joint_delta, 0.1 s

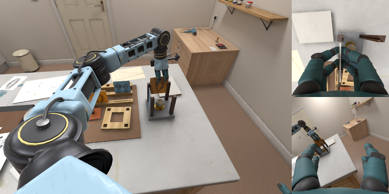R joints -28 25 16 142 80 -46 73, 425 -168 246, 72 68 -16, 57 -70 -43, 112, tips 19 -66 131, 19 66 131, -19 66 131, -19 -66 131. L joints 77 54 -68 66 81 -91 63, 576 402 189, 10 -7 -99, -61 -79 0, 0, tips 19 6 130, 19 -6 130, -19 -6 131, -19 6 131. Torso joints 789. Base. Head 45 45. Camera 111 58 622, 50 50 -70, 70 -71 0

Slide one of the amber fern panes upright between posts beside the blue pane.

L459500496500495545497501t500480487i500531477m500534475r500467476 B500500500 E500500
